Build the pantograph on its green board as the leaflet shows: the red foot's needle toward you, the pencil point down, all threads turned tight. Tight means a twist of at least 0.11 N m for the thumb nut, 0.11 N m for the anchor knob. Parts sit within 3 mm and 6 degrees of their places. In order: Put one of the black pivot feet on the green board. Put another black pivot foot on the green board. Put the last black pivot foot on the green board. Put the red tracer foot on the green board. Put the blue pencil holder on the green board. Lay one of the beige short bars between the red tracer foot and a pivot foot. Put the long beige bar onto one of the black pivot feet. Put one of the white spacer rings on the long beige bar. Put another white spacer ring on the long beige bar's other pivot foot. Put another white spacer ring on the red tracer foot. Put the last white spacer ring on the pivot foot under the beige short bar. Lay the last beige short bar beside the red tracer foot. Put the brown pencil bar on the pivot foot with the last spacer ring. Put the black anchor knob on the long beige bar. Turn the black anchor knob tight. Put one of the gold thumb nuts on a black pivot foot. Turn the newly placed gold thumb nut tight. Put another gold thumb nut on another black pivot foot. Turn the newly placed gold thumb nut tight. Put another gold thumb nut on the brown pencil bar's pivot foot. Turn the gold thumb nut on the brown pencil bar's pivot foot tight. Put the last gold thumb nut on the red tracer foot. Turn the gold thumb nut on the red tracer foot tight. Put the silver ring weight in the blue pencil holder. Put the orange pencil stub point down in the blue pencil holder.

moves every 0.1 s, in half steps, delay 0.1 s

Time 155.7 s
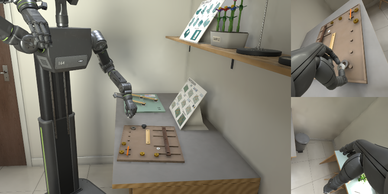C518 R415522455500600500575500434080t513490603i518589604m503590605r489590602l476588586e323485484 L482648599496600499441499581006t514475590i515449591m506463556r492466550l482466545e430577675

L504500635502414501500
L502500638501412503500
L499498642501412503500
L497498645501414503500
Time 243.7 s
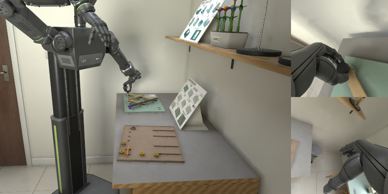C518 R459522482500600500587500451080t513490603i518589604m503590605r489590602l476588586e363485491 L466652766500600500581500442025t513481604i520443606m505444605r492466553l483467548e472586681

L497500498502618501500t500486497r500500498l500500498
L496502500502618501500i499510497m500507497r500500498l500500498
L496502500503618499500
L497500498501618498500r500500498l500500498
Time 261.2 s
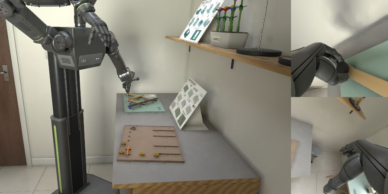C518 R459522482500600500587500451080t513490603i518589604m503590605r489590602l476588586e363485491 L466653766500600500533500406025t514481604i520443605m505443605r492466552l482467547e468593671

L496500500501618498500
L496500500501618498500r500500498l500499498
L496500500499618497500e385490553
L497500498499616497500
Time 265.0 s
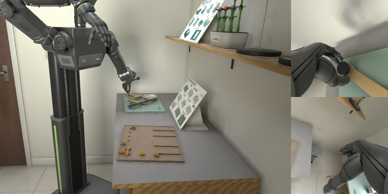C518 R459522481500600500587500451080t513490603i518589604m503590605r489590602l476588586e363485491 L466653766501600500564499423039t513486604i520435605m505435605r492467554l482467549e469591674

L499498502499418502500
L500496500499458502500r500500501
hold
hold
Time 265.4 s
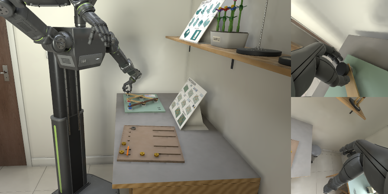C518 R459522482500600500587500451080t513490603i518589604m503590605r489590602l476588586e363485491 L466653766500600500595500468038t513486604i520435605m505435605r492466555l482468550e469580690

hold
L498498499500500500500
hold
Lt500496500i500504500m500504500
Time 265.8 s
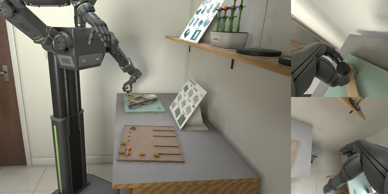C518 R459522481500600500587500451080t513490603i518589604m503590605r489590602l476588586e363485491 L466653766500600500595500469038t513486604i520435605m505435605r492466556l482468550e469579691

Li500505500m500505500
Lt500496500m500505500
Lt500496500i500505500m500505500
L498498499500502500500t500501500i500504500m500505500
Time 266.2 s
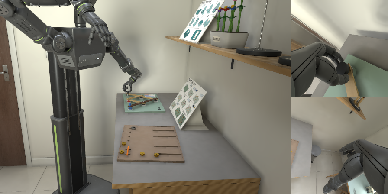C518 R459522482500600500587500451080t513490603i518589604m503590605r489590602l476588586e363485491 L466653766500600500595500469030t513483604i520440605m505440605r492466556l482468550e469579691

Li500505500m500505500
Lt500499500i500501500m500501500
Lt500492499i500502499m500503498r500500499
L500500500500512500500t501486498i499505499m500505498r500500497l500499498
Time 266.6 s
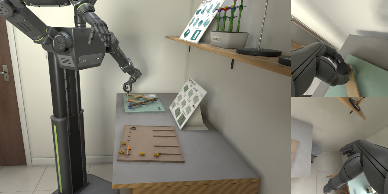C518 R459522482500600500587500451080t513490603i518589604m503590605r489590602l476588586e363485491 L466653766500600500595500468028t513484604i520443605m505443606r492466556l482468550e469579691

L500500500500538500500t501484496i499507498m500507497l501500498
L498500499500568500500t501486497l501500498
L498500499502594501500t501485497i499508498m499508498r500500498l501500498
L497500501502608501500r500500498
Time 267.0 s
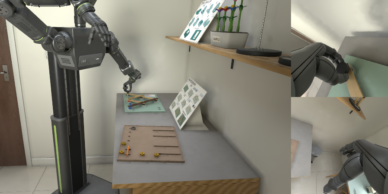C518 R459522482500600500587500451080t513490603i518589604m503590605r489590602l476588586e363485491 L466653766500600499587499450025t513481604i520443605m506443605r492466553l483467548e470584684

L497500501503614499500r500500498l500500498
L496500500503616499500m500508497r500500498l500500498
L496500500503618499500
L496500500501618498500t499486496i499509498r500500498l500499498
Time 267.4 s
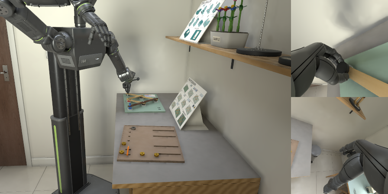C518 R459522482500600500587500451080t513490603i518589604m503590605r489590602l476588586e363485491 L466653766500600500528500404025t514481605i520443605m505444605r492467550l482467545e462596670

L496500500501618498500
L496500500501618498500
L497500498501618498500r499499499l500499499
L497500498499618497500e416462575
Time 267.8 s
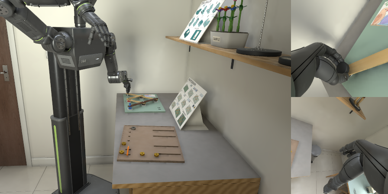C518 R459522482500600500587500451080t513490603i518589604m503590605r489590602l476588586e363485491 L466653766499600500457500410025t513481604i520443605m505444605r492467549l482466544e440598675

L497500498499616497500
L497500498499612497500
L496500500498600499500r500499499
L495502501498586499500
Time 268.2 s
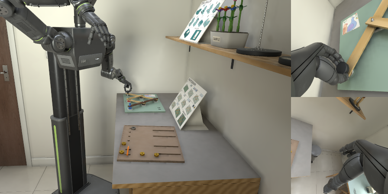C518 R459522482500600500587500451080t513490603i518589604m503590605r489590602l476588586e363485491 L466653766500600500409500459025t513480604i520443605m505443605r491466548l482465543e434587691

L496500500498556499500
L497500498500528500500
hold
hold
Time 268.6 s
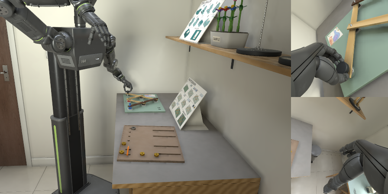C518 R459522482500600500587500451080t513490603i518589604m503590605r489590602l476588586e363485491 L466653766501600500401501489025t513480604i520443605m505443605r491465547l482465543e437577701

hold
L498498499500500500500
hold
Lt498486497r500499499
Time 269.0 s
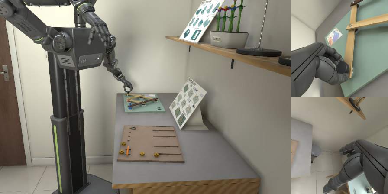C518 R459522482500600500587500451080t513490603i518589604m503590605r489590602l476588586e363485491 L466653766501600500401501490025t513480604i520443605m505444605r491465547l482465543e437577700

hold
hold
hold
hold
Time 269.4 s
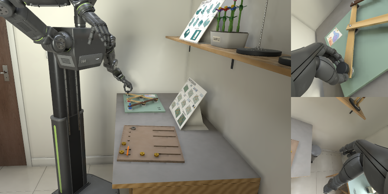C518 R459522482500600500587500451080t513490603i518589604m503590605r489590602l476588586e363485491 L466653766501600500401501490025t512481604i520443605m505443605r492464547l482465543e437578700

hold
Lt500487497i499508498m500507498
Lt500494499i500504499m500504499
L496500500500494500500t500501500i500499500m500500499
L496498500500470500500m500499500
L496496500498442499500t500502500i500499500m500499500
L497496498498410499500t500502500i500499500m500499500
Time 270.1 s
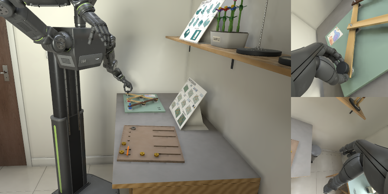C518 R459522482500600500587500451080t513490603i518589604m503590605r489590602l476588586e363485491 L466653766500600500401500484028t512482604i520441606m505442605r492464547l482465543e435580698

L497496498500386500500t500504500i499497500m500497500e496586390
L499498497501370498500t500504500i499494499m500493499r500502502l500502502
L498498499503364499500r500502505l500501504e570558402
L500500500503364499500i500497500m500497500r500501504
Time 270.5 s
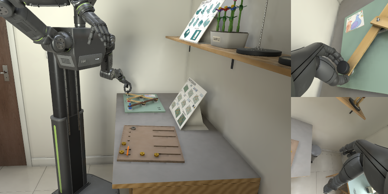C518 R459522482500600500587500451080t513490603i518589604m503590605r489590602l476588586e363485491 L465652766500600499430499429035t512485604i520437606m505438605r492465547l482466543e434595680

L502500501502364501500i500500501r500499504l500500502
L502500501501364503500i500501500r500500504l500500501
L502498501501364503500l500500501
L500498500500364504500l500500501
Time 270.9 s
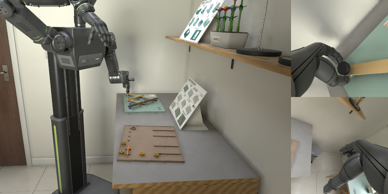C518 R459522481500600500587500451080t513490603i518589604m503590605r489590602l476588586e363485491 L465652766501600500506500400039t512486604i520435606m505435605r492466553l482467547e454598670

L501498498501366503500r500500501l500500501
L500500500499372502500r500500501l500500501
L499502502499382502500l500500501
L499498502498418503500l501501502
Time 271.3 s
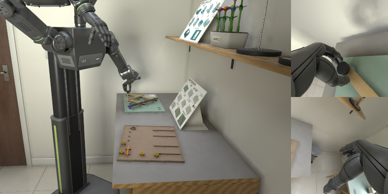C518 R459522481500600500587500451080t513490603i518589604m503590605r489590602l476588586e363485491 L466653766501600501583499444039t512487604i520435605m505435605r492466555l481467548e470585684

L500496500498458503500
L499496497497486501500l501500501
hold
hold
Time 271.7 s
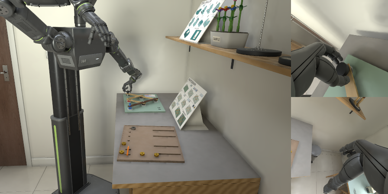C518 R459522482500600500587500451080t513490603i518589604m503590605r489590602l476588586e363485491 L466653766500600500595500469039t512487604i520435605m505435605r492466555l482467550e469579691

hold
hold
Lt501495500i500504500m500505500
hold
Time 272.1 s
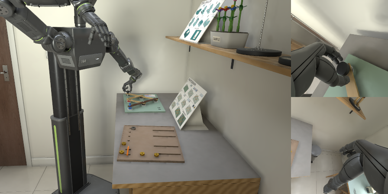C518 R459522482500600500587500451080t513490603i518589604m503590605r489590602l476588586e363485491 L466653766500600500595500469039t512486604i520435605m505435605r492466555l482467550e469579691

L500498500500502500500t500495500i500504500m500505500
Lt500496500i500504500m500505500
Lt500501500i500504500m500505500
L497500501i500504500m500505500
